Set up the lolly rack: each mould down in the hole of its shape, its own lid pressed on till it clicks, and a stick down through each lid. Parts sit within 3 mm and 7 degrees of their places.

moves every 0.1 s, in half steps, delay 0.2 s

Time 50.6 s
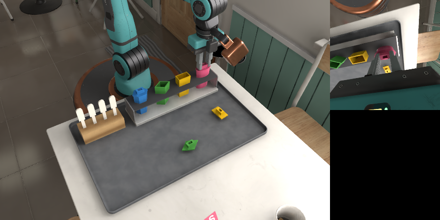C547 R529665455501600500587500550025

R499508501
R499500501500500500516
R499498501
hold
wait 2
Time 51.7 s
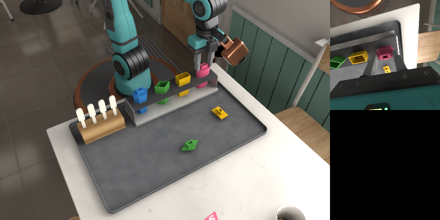C547 R529664455501600500587500550041

R540532395500492500500
R541552390499492501500
R540564397499490501500
R536570406499490501500
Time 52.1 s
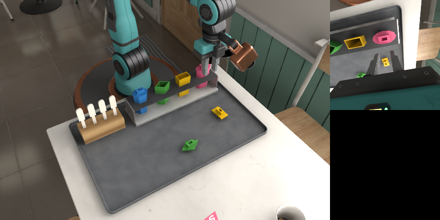C547 R534663443501600500585500553029

R528562424500492500500
R518550449
R509528474499498499500
hold
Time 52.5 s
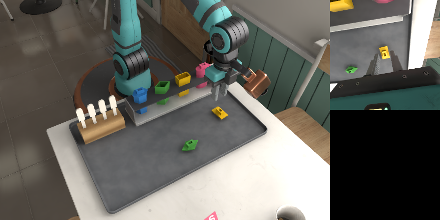C547 R541676425500600500581500558029

hold
R500498500
hold
hold
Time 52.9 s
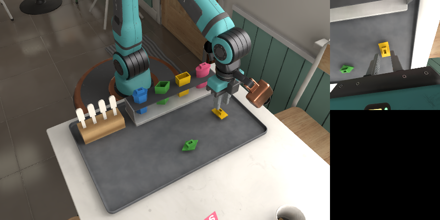C547 R542679422500600500581500558029

hold
R499522501
R499542501
R500542500
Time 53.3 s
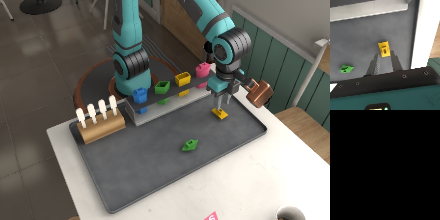C547 R542680422500600500581500558029

R500524500
R499510501
R499510501
R499510501
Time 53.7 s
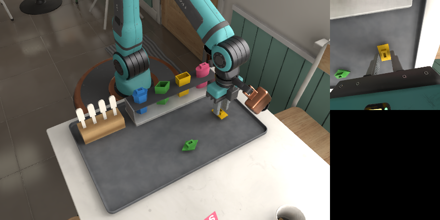C547 R542686422500600500581500558029

hold
hold
R499498501
R499498501500500500478
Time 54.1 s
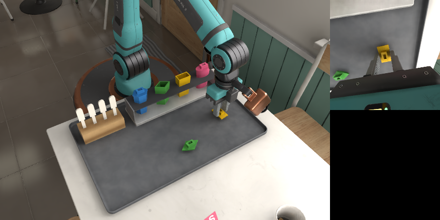C547 R542687422500600500581500558029

hold
hold
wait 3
R497490503500492500500
R496478504500484500500
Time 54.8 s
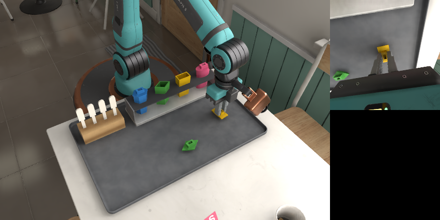C547 R542687422500600500581500558014

R488464511500470500500
R481454515500460500500
R473452521500454500500
R469452522500452500500
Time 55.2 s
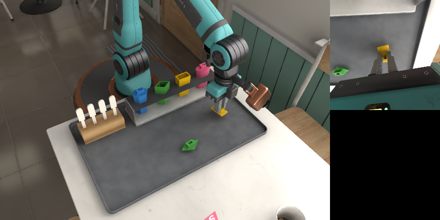C547 R540683423500600500571500570014

R466454525500452500500
R465456526500452500500
R463456528500452500500
R462458529500452500500
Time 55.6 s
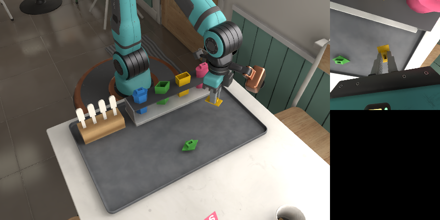C547 R536676427500600500551500586014

R462460529500452500500
R460462530501452501500
R461464532501452501500
R461464532500452500500
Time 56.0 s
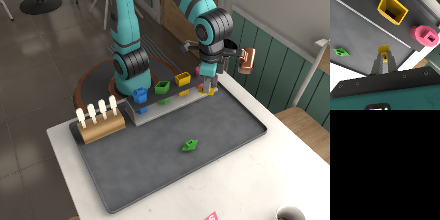C547 R528668432500600500520500598014

R460464530500452500500
R459466532500452500500
R457468533501452501500
R456472534501454501500
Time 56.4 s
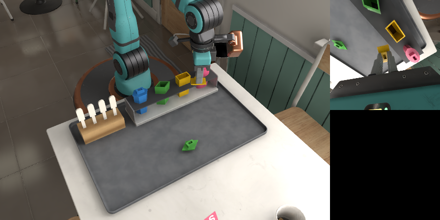C547 R522663437501600499494501600014

R456476534500454500500
R456482534500454500500
R465494526500460500500
R476506519500470500500
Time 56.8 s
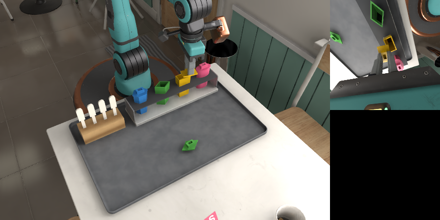C547 R514658443501600500463500593014

hold
R496504504
hold
hold
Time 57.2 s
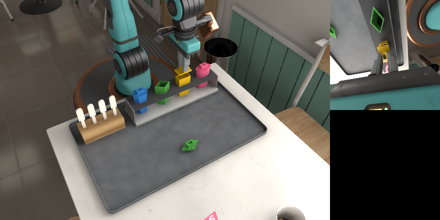C547 R511659445501600500451500587014

R500512503500498500500
R500524503
R500530503
R499526501
R499520501
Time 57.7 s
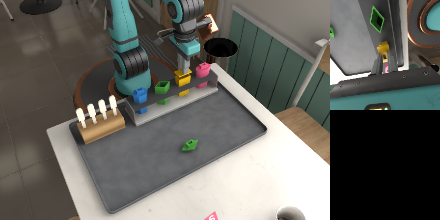C547 R511662445500600500450500587014

R499516501
R499516501
R500522503
hold
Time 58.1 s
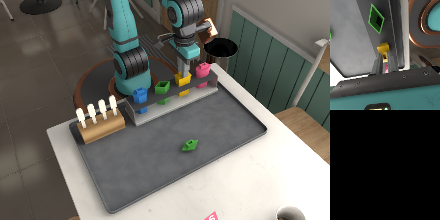C547 R511665445500600500450500587014

R499520501
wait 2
R499508501
R499500501500500500516
R499498501
hold
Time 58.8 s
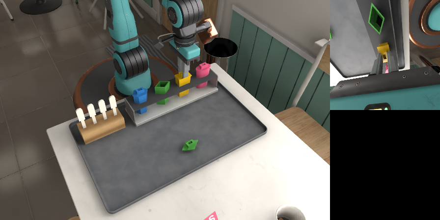C547 R511665445501600500450500587014

R498494504
hold
hold
hold
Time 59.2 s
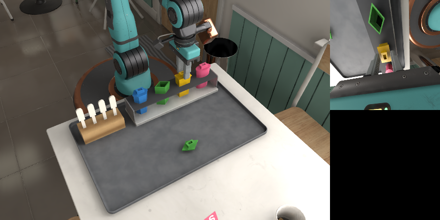C547 R511665446500600500450500587030

R500478500
R500460494
R501460462500498500500
R503480425500496500500
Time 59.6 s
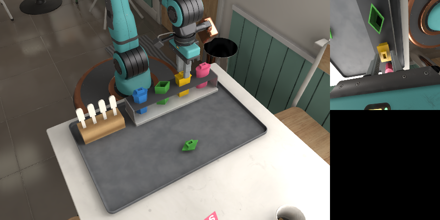C547 R511662445501600500450501587030

R506508393501494501500
R507528379501492501500
R505538377499492501500
R505542377497492500500
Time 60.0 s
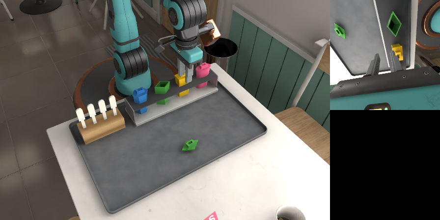C547 R512662430500600501447500585030

R505544380497492500500
R507546379499492501500
R506548381499492501500
R508550386500492500500
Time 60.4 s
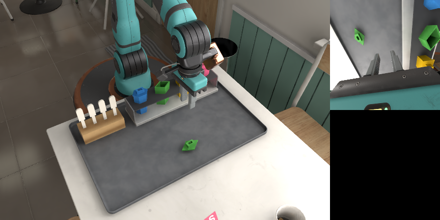C547 R513668411500600500444500583030

R505546407
R504536432499496499500
R501520465497498500500
hold
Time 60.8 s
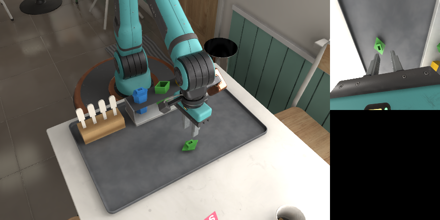C547 R515678390500600501440499580030

R499500499
hold
hold
R501522501
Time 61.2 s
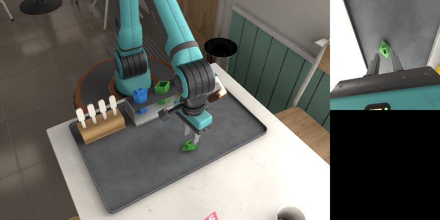C547 R515679388500600500440500580030

R501542501
R501542501
R499522501
R499510501
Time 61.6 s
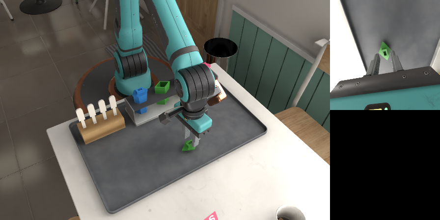C547 R515685388500600500440500580030

R500510503
R500510503
R500506503
hold
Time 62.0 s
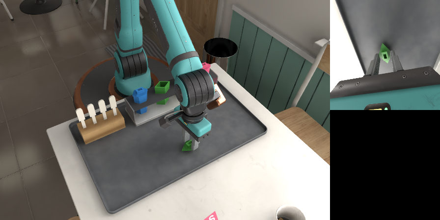C547 R515687388500600500440500580030

hold
R500498500500500500478
hold
hold
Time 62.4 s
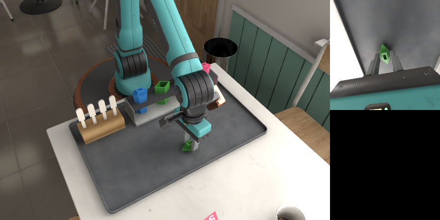C547 R515688388500600500440500580028

hold
R500498503
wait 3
R493480517
R486460532500502500500
R473436562500506500500
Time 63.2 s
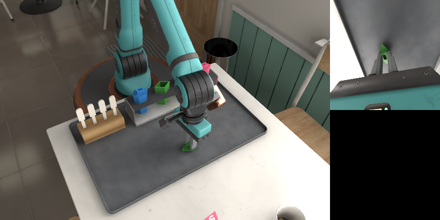C547 R515687389500600500440500580014

R463424584500508500500
R455420602500508500500
R450420609500508500500
R450424612500508500500
